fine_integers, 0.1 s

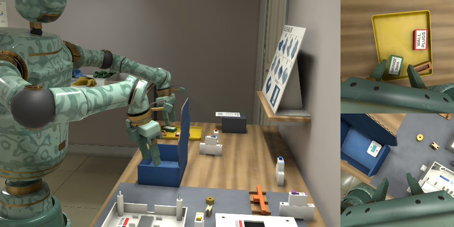R 506 -193 131, 19 18 -97, 67 -74 -1, 50. L 484 480 54, 23 -8 -97, -33 -95 0, 57. Base. Camera 679 -1213 533, -11 96 -25, 99 12 1
50578,-19291,13095,-28184,-10824,-3717,4995,48437,48045,5369,30303,-5080,3787,5664,0,0,0

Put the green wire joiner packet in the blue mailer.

50581,-19301,13093,-28183,-10822,-3716,4995,48474,47978,3418,30284,-5145,3777,5364,1,-6,-6
